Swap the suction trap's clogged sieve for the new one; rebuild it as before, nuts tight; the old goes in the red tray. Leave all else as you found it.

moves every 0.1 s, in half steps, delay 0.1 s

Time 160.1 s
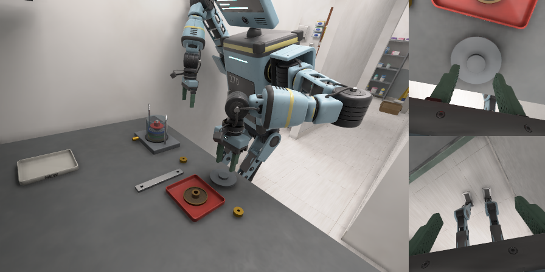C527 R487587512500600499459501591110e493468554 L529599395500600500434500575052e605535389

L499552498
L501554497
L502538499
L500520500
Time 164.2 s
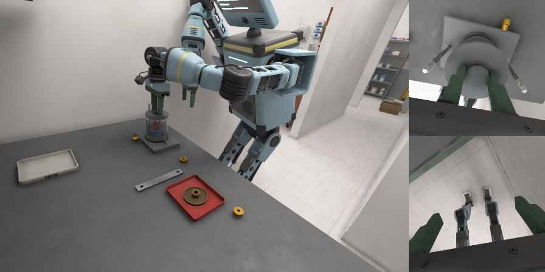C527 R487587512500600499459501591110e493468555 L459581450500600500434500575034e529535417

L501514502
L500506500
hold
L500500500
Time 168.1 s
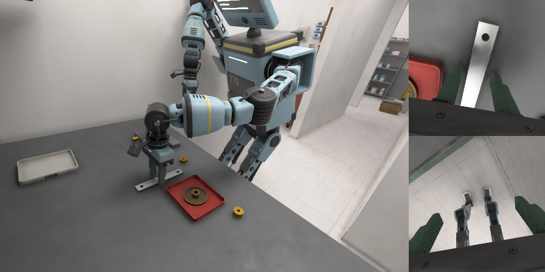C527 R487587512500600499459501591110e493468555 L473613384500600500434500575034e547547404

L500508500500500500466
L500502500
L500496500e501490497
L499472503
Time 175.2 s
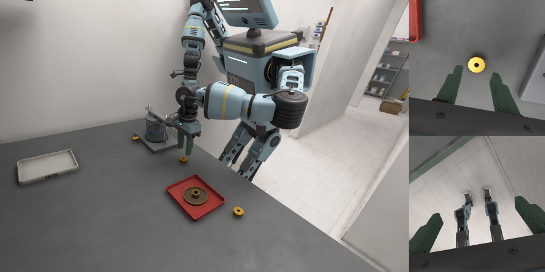C527 R487587512500600499459501591110e493468555 L492603416500600500437500578042e566543393

L499554498500494500500
L499538498500498500460
L500520500500500500460
L501506502500500500467
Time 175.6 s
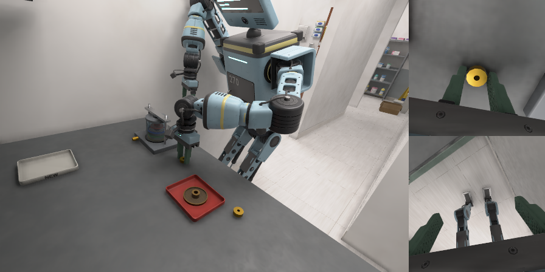C527 R487587512500600499459501591110e493468555 L492613416500600500434500575030e565547394

hold
L501498502
L499476503
L496446505500498500500
L487424514501492502500e487466498
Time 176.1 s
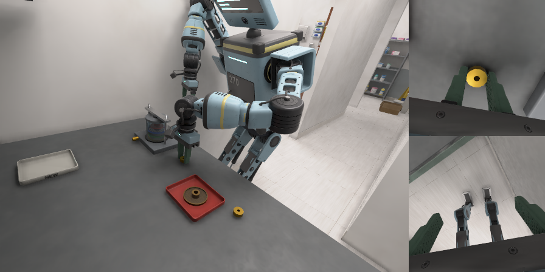C527 R487587512500600499459501591110e493468555 L492611416500600500434500575029e565547394

L480416522500486500500
L473412530500482500500
L469412535500476500500
L465412537500472500500
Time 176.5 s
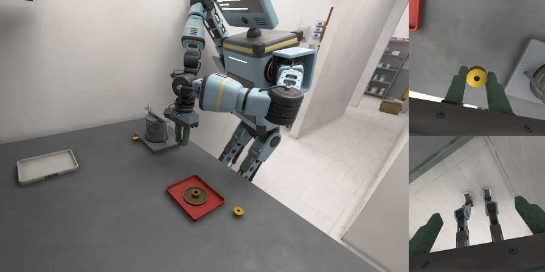C527 R487587512500600499459501591110e493468555 L488593420500600500427500569029e561540395

L464414539500468500500
L460424544500458500500e447464528
L453434552500448500500e442464535
L446450560500436500500e433472545
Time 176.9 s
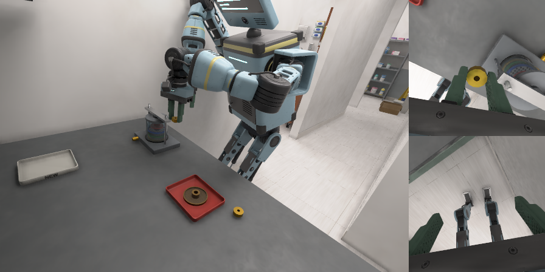C527 R487587512500600499459501591110e493468555 L480575429500600500412500547029e550533399

L439464569500426500500e429480554
L435470570501422502500e430482560
L435470570499424503500e435480566
L437472569499428503500e438478571
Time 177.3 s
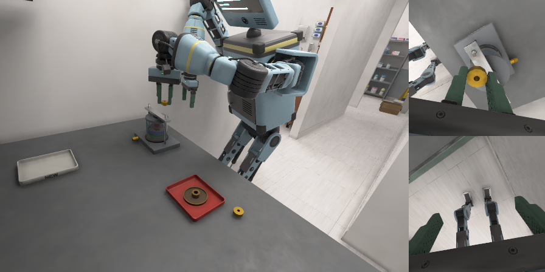C527 R487587512500600499459501591110e493468555 L466565444500600500400500496029e534527411

L438474567501436502500e444478573
L445484559500450500500
L454494549500462500500
L470512534499478503500
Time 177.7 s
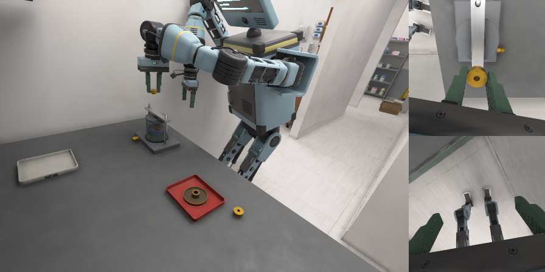C527 R487587512500600499459501591110e493468555 L453560458501600500413501450029e521523427

L484530517499490503500
L494526506500496500500
hold
hold
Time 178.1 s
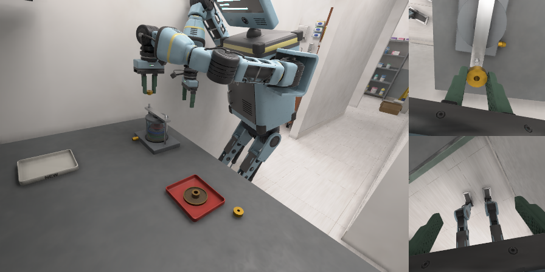C527 R487587512500600499459501591110e493468555 L448564463500600500420500440029e518524433

L500500500
L500504500
L498520501
L498536501
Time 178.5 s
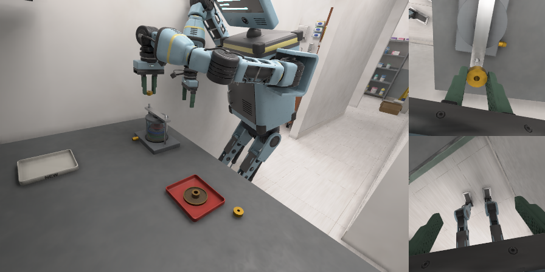C527 R487587512500600499459501591110e493468555 L448565463500600500420500440029e518525433

L500538500
L500532500
L500526500
L500520500
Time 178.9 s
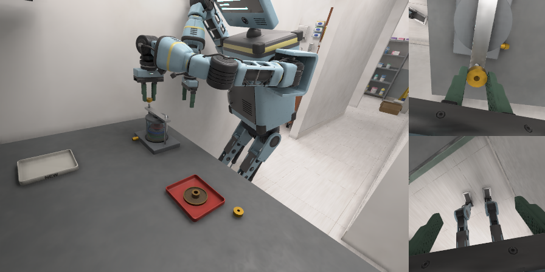C527 R487587512500600499459501591110e493468555 L448573463500600500420500440029e518529433

L500510500
hold
hold
L500506500
L500514500
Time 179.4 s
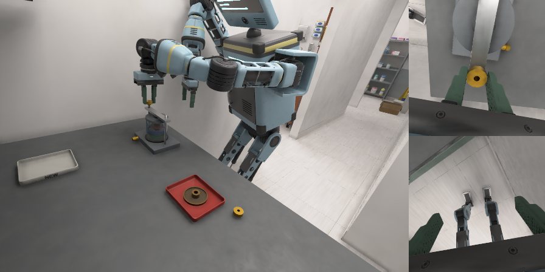C527 R487587512500600499459501591110e493468555 L448575463500600500420500440029e518531432

L500514500
L500508500500506500500
L500504500500546500500e501494497
L498504501500590500500
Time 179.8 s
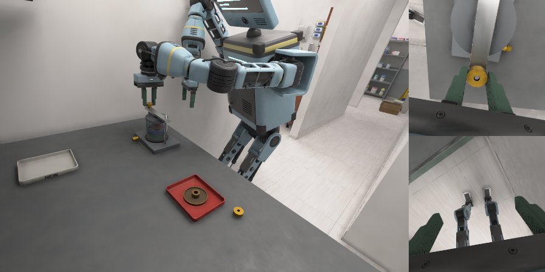C527 R487587512500600499459501591110e493468555 L448577463500600500419500442029e518532432

L498504501500608500500
L500504500500612500500
L500504500500614500500e501494497
L501504502499614498500
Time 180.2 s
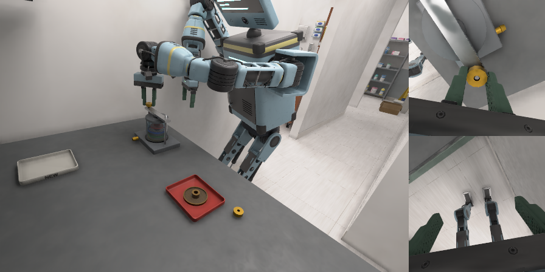C527 R487587512500600499459501591110e493468555 L448577463500600500401500513029e519531432

L501504502499614498500
L501502502499612498500
L500502500499612498500e500494500
L500502500499614498500
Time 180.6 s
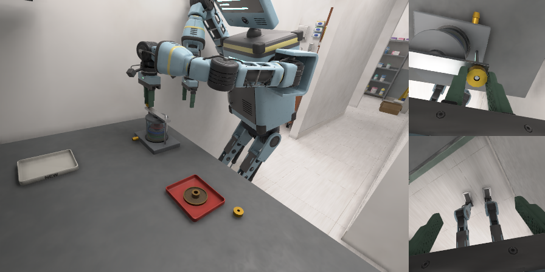C527 R487587512500600499459501591110e493468555 L448577463499600500445500584029e519530432

L500502500499614498500
L500502500499612498500
L500502500499612498500e499494503
L500502500499612498500
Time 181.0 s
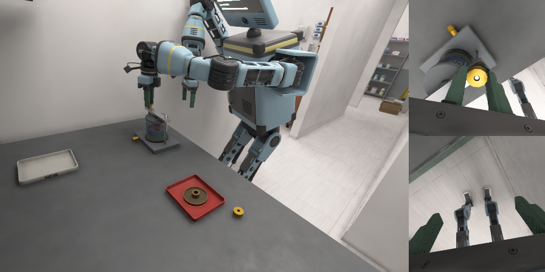C527 R487587512500600499459501591110e493468555 L448578463500600500528500596029e519530432

L500502500499612498500
L500502500500612500500
L500502500500614500500e501494497
L500502500500614500500
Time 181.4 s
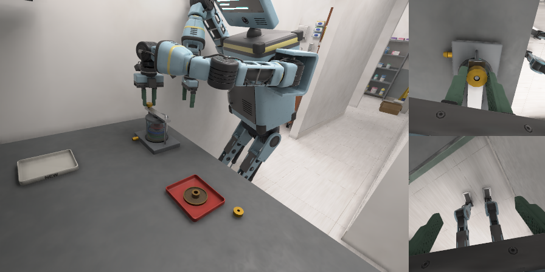C527 R487587512500600499459501591110e493468555 L448578463500600500590500543029e519529432

L500502500500612500500
L500502500500614500500
L500502500500612500500e500496500
L500502500500612500500
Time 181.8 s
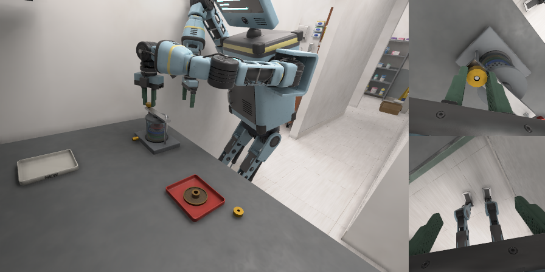C527 R487587512500600499459501591110e493468555 L448578463500600500591500459029e519529432

L500502500500612500500
L500502500500614500500
L500502500500614500500e500496500
L498502501498606501500
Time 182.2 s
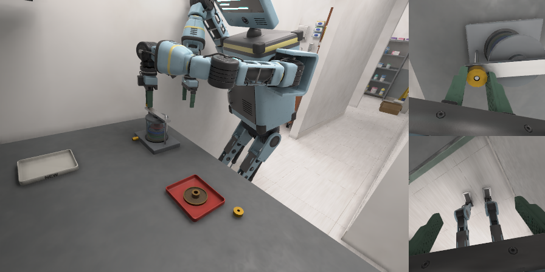C527 R487587512500600499459501591110e493468555 L448578463500600500529500404029e519528432

L498502501498564501500
L498502501500522500500
hold
hold
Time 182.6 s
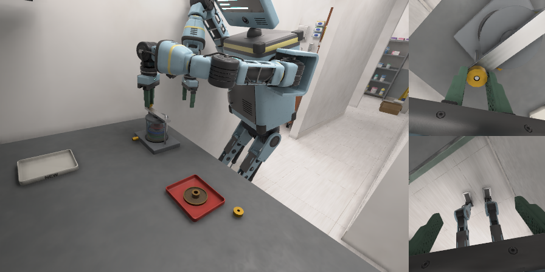C527 R487587512500600499459501591110e493468554 L448578463500600500479500402029e519528432

L498502501500500500510
L498502501500500500506
hold
hold
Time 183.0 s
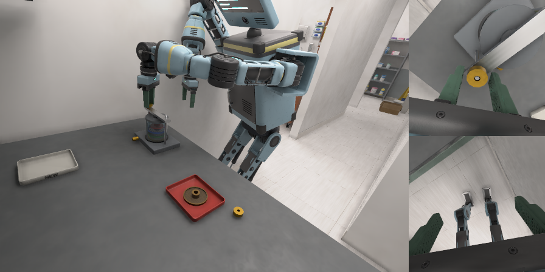C527 R487587512500600499459501591110e493468554 L448578463500600500478500402038e519528432

L502500499500490500511
L500500500500450500500
L500500500500406500500e500498500
L500500500500388500500
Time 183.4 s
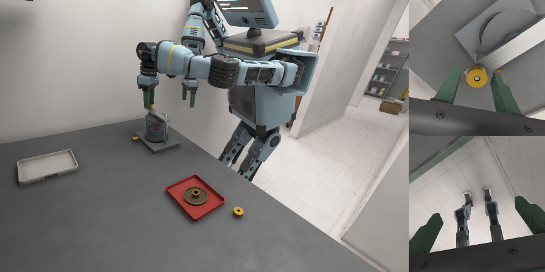C527 R487587512500600499459501591110e493468554 L448578463500600500504500400046e519528432

L500498500500384500500
L500500500500382500500e500500500
L500500500500384500500
L500500500500384500500
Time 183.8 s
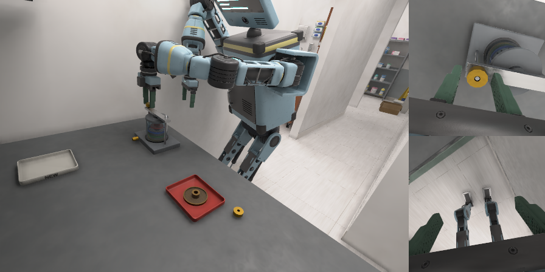C527 R487587512500600499459501591110e493468555 L448578463500600500573500432046e519528432

L500500500500384500500e500500500
L500500500500382500500
L500498500500384500500
L500500500500384500500e500500500
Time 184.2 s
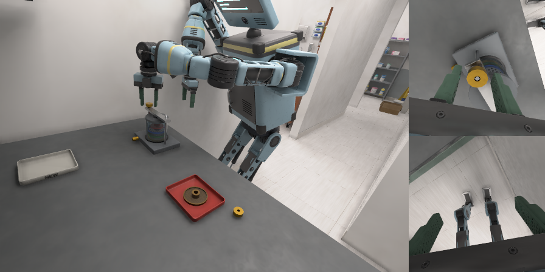C527 R487587512500600499459501591110e493468555 L448578463500600500597500524046e519529432

L500500500498384501500
L500500500498384501500
L500500500501384502500
L500500500501384502500e502500499
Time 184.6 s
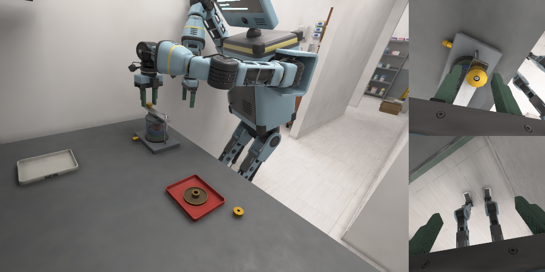C527 R487587512500600499459501591110e493468555 L448578463500600499552500585046e518529432

L500500500500384500500
L500500500500384500500
L500502500500388500500e500502500
L500500500501412502500
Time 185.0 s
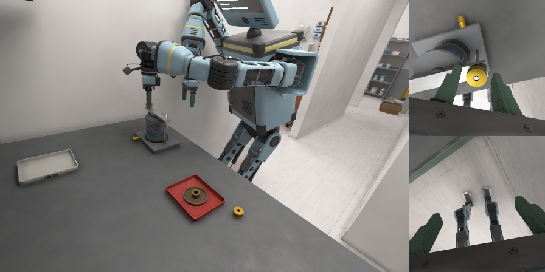C527 R487587512500600499459501591110e493468555 L448578463500600500467500594046e518530432

L500500500501438502460
L500500500500468500460
L500500500500490500463
hold
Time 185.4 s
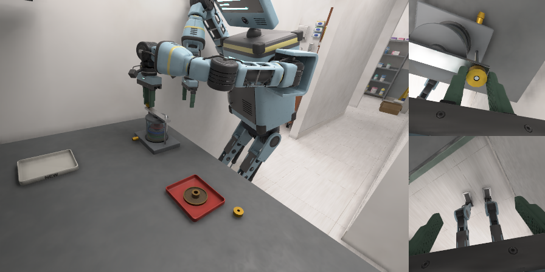C527 R487587512500600499459501591110e493468555 L448578463500600500426500567029e519530432

L500500500500508500500
L500500500500548500500
L500500500500588500500
L500500500499606498500e500492500
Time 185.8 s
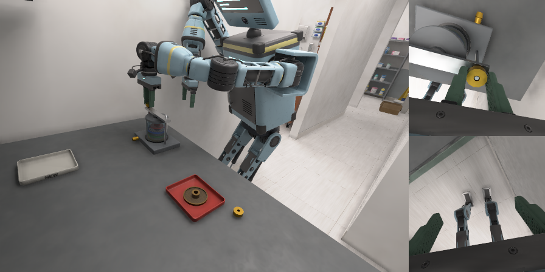C527 R487587512500600499459501591110e493468555 L448578463500600500437500578029e519530432

L500500500499610498500
L500500500499610498500
L500500500499610498500
L500500500500610500500e500492500
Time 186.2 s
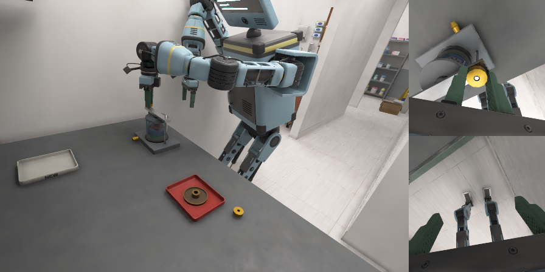C527 R487587512500600499459501591110e493468555 L448578463500600500514500599029e519530432

L500500500500610500500
L500500500499610498500
L500500500499610498500
L500500500500610500500e500494500
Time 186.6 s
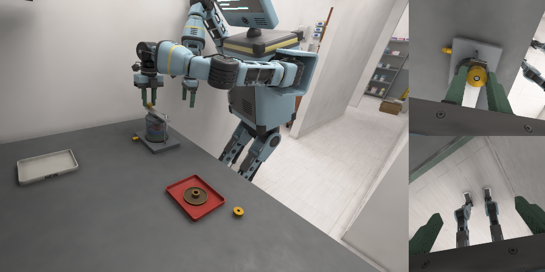C527 R487587512500600499459501591110e493468555 L448578463500600500583500556029e519529432

L500500500500610500500
L500500500499610498500
L500500500499612498500
L500500500500610500500e499496498
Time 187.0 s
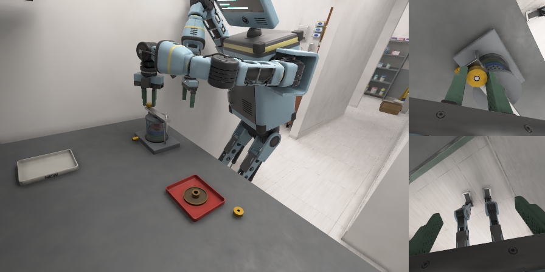C527 R487587512500600499459501591110e493468554 L448578463500600500597500476029e519528432

L500500500500610500500
L498500501499610498500
L498500501499610498500
L498500501500612500500e500494500
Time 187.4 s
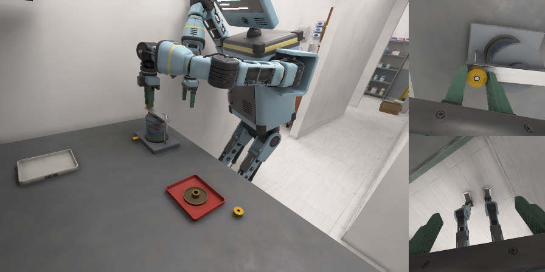C527 R487587512500600499459501591110e493468555 L448578463500600500548500412029e519528432

L498500501500604500500
L498500501498564501500
L498500501500522500500
hold
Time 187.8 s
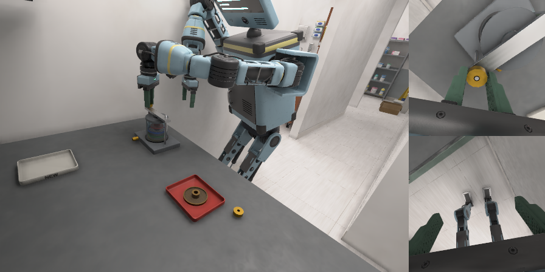C527 R487587512500600499459501591110e493468555 L448578463500600500480500402029e519528432

hold
L498500501500498500510
L498500501500498500506
hold
